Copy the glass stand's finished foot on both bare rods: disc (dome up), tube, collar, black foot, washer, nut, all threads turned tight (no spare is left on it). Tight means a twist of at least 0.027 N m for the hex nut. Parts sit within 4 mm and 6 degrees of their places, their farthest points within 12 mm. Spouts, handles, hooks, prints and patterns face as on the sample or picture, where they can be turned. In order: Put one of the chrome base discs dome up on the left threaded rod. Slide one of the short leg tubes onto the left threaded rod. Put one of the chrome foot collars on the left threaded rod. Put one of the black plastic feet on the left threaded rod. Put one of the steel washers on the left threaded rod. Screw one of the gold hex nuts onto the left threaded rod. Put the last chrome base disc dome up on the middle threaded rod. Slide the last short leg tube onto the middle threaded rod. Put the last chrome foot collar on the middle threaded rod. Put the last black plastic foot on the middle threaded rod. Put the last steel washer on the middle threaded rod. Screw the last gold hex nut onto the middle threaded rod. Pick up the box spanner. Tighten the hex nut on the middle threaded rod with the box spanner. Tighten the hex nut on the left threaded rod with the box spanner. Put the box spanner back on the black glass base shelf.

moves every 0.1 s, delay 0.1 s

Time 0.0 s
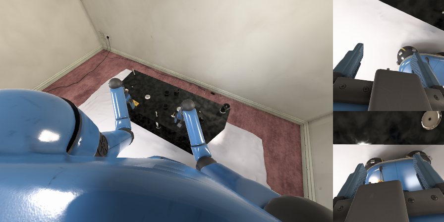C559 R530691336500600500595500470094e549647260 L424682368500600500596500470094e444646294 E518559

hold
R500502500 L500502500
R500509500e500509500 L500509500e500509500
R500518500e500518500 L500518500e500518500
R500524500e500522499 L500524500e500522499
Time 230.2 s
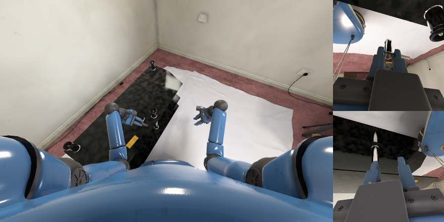C558 R548687341453588499501500400036e559651265 L460682336559581500522484596019e444652260 E500558

R449490507501500512500 L551500514491487493500
R449489506500501511500 L551499514491487493500
R449488505500501512500 L548498513491488493500
R450488505501500512500 L543499512491489493500
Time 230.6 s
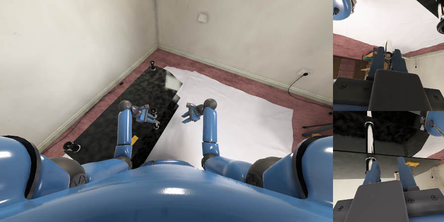C558 R528683344441581499501500400036e557651266 L480682341566575500504496600019e446651262 E500558

R456489504501500510500 L533499510493492495500
R462492504500500509500 L522499507495494496500
R470503503 L511499503
R477514501
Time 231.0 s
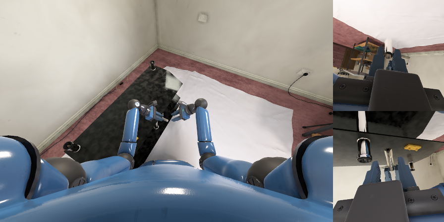C558 R509680345430571499501500400036e554651267 L493682345571571501493506600019e448651265 E500558

R480519500
R482518500 L500500500
R486513500
R491509500
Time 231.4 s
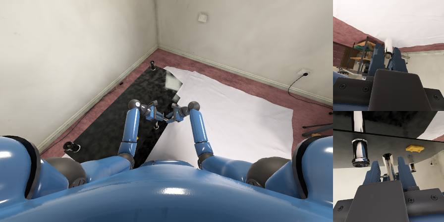C558 R501688345430571499501500400036e552651266 L494681345571571501493506600019e448651265 E500558

R496504500
hold
hold
R500500500500500501464
hold
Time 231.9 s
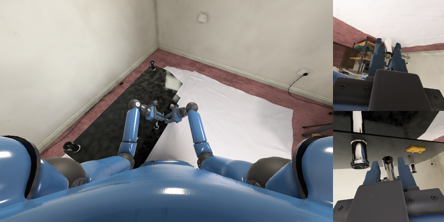C558 R499689345430571499501500400036e552651266 L494681345571571501493506600019e448651265 E500558

hold
hold
hold
hold
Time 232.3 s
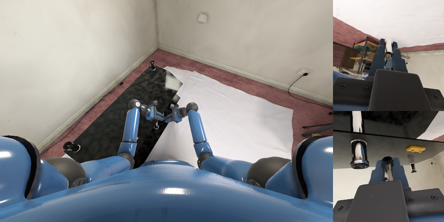C558 R499689345429570499501500400019e552651266 L493681345571571501493506600019e448651265 E500558

hold
hold
L500500500500500500513
hold
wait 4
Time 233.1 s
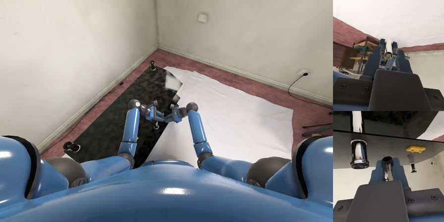C558 R499689345429570499501500400019e552651266 L493682345571571501493506600032e448651265 E500558

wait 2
L494494499
L488488499
L483482500
R501500501500500499500 L479481500
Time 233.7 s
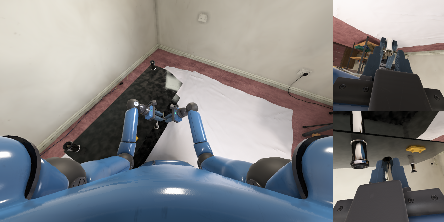C558 R499689345429570499501500400019e552651266 L491679345571571501493506600032e448651265 E500559

R506500505502499496500 L477491501500500503500
R511501509504497493500 L476503502500500505500
R515502514504495489500 L468510504500500507500
R518503517505493487500 L459514504500500510500
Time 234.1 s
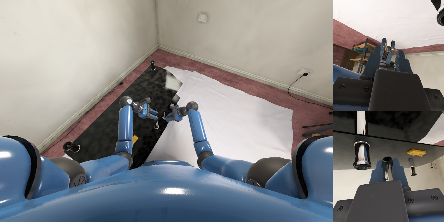C558 R501690347433574500504503400019e552650268 L481675345568573501492505600032e446650267 E500558

R519503518505492486500 L452516502500500511500
R520503519505493486500 L449516501500500512500
R520502519505493486500 L449514499500500513500
R521502518504492486500 L449513497500501512500
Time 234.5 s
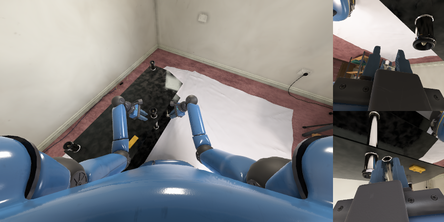C558 R510691355450586500516509402019e550647277 L460682346556583501491504600032e442650269 E500559

R521502518504492486500 L448512495500500512500
R520502518503492486500 L448511493500500513500
R520502518502491485500 L447510491500500513500
R520501518502491485500 L448509489500500512500
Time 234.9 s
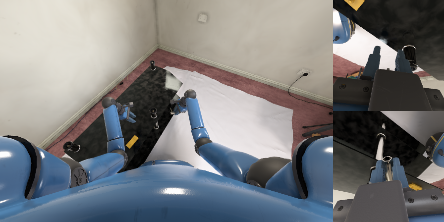C558 R519692363469595500530509405019e549644285 L437687344540592501491503600032e439649269 E500559

R520501518502491486500 L449507487500500512500
R520501518502492487500 L449506485500500513500
R518500516502493488500 L449505483500500513500
R514500512501494490500 L450504481500500513500
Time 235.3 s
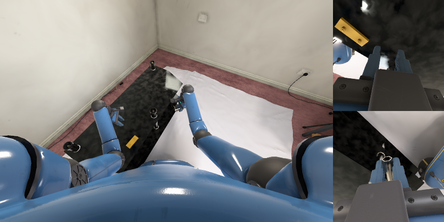C558 R528693372491600499544504410019e547639293 L414691338522597501491501600032e436649267 E500558

R508500507500496495500 L454502480500500512500
L458501481500500511500
L468500485500500508500
L479500490500500506500
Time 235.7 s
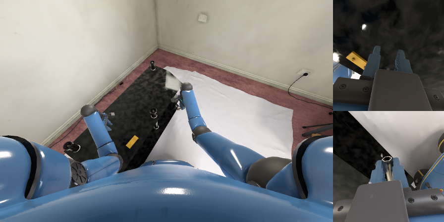C558 R532693375500600500550500413019e546637297 L393692329505600501490500600032e434650264 E500558

L490500495
hold
hold
hold
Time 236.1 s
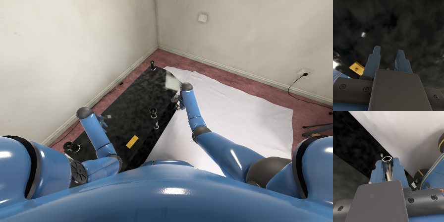C558 R532693375500600500550500413019e546637297 L388692326500600500490500600032e434650263 E500558

hold
B501499501
B504496507
B510490520
B517483534
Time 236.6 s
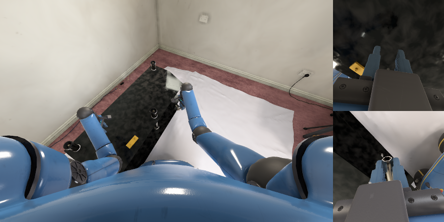C558 R532693376500600500550500413019e546637296 L388692327500600501490499600032e434650263 E500558

B523477547
B529472556
B533469564
B535468569
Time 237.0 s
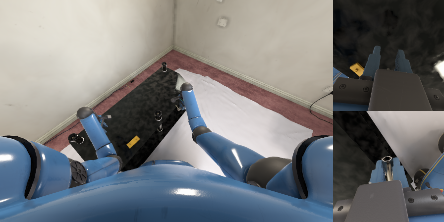C558 R532693376500600500550500413019e546637294 L388692327500600501490499600032e433650263 E500558

B536467571
L499500500 B536467570
B534469567
B529473559
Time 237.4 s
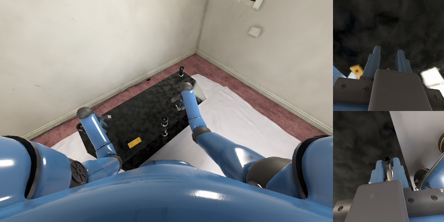C558 R532693375499600500550500413019e546637294 L387692326500600500490500600032e433650263 E500558

B524477550
B519482538
B512488526
B505494512
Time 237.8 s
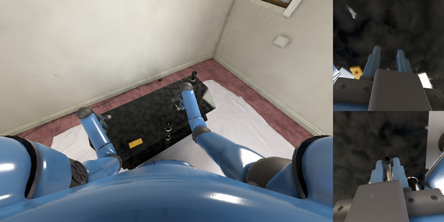C558 R532693375500600500550500413019e546637295 L388692326500600500490500600032e433650263 E500559

hold
hold
hold
hold
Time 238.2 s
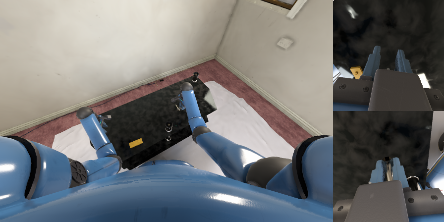C558 R532693376500600500550500413019e546637297 L388692327500600501490499600032e434650263 E500558

hold
hold
hold
R500505500
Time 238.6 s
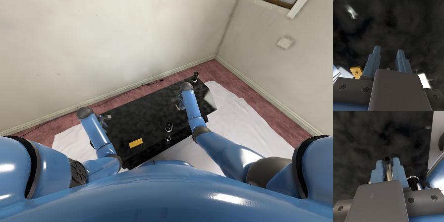C558 R532693375499600500550500413019e546637297 L388692326500600500490500600032e434650263 E500559

R500513500
R500522500
R501528499
R501531499500501500500
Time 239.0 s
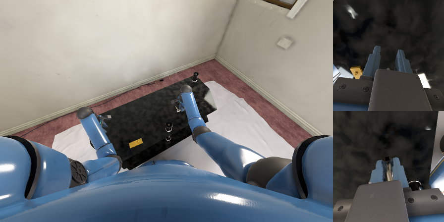C558 R532701375500600500550500413019e546637297 L388692326500600500490500600032e434650263 E500558

R500531500
R500525500
R500516500501500500500
R500508500
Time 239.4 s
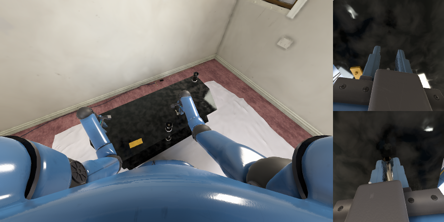C558 R532713375500600499549500413019e546635299 L388692326500600500490500600032e434650263 E500558

hold
hold
hold
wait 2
R500505500
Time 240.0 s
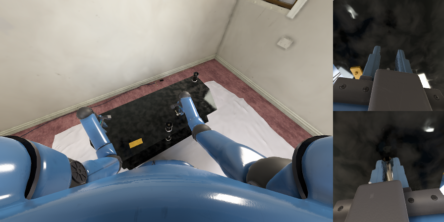C558 R532714375500600500549500413019e546635299 L388692326500600500490500600032e434650263 E500558

R500510499
R500510500
R500508501500500500525
hold
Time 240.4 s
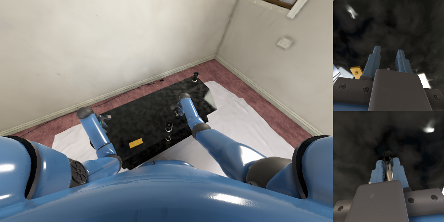C558 R532719375500600500549500413019e545634301 L388692326500600500490500600032e434650263 E500558

hold
hold
hold
hold
